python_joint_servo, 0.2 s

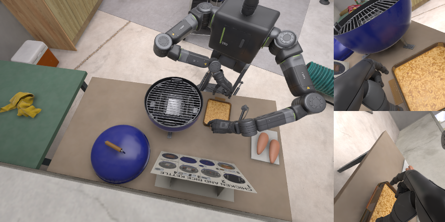R joints 92 16 -110 128 44 -43 17, 269 92 85, 33 9 -94, -30 95 -1, 58, tips 15 -3 124, 15 96 125, 6 44 74, -10 40 67, -21 39 60. L joints 71 49 -77 90 106 -60 -37, 471 163 71, -19 -6 -98, -32 95 0, 57, tips 15 3 124, 15 -96 126, 6 -43 74, -10 -40 66, -22 -39 60. Torso joints 244. Base. Camera 915 144 973, -36 -28 -89, -57 82 -3
right.servo_j([1.602, 0.280, -1.928, 2.237, 0.763, -0.752, 0.297])
right.gripper.move(0.058)
right.move_thumb(0.015, -0.003, 0.124)
right.move_index(0.015, 0.096, 0.125)
right.move_middle(0.006, 0.044, 0.074)
right.move_ring(-0.010, 0.040, 0.067)
right.move_little(-0.021, 0.039, 0.060)
left.servo_j([1.239, 0.855, -1.342, 1.574, 1.846, -1.050, -0.647])
left.gripper.move(0.057)
left.move_thumb(0.015, 0.003, 0.124)
left.move_index(0.015, -0.096, 0.126)
left.move_middle(0.006, -0.043, 0.074)
left.move_ring(-0.010, -0.040, 0.066)
left.move_little(-0.022, -0.039, 0.060)
torso.move(0.244)
base.move(0.000, 0.000, 0.000)

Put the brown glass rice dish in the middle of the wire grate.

right.servo_j([1.564, 0.279, -1.946, 2.216, 0.722, -0.730, 0.281])
right.move_thumb(0.015, -0.004, 0.124)
right.move_index(0.015, 0.096, 0.126)
right.move_ring(-0.010, 0.040, 0.066)
left.servo_j([1.238, 0.854, -1.342, 1.573, 1.845, -1.050, -0.647])
left.move_index(0.015, -0.096, 0.125)
left.move_ring(-0.010, -0.040, 0.067)
left.move_little(-0.021, -0.039, 0.060)
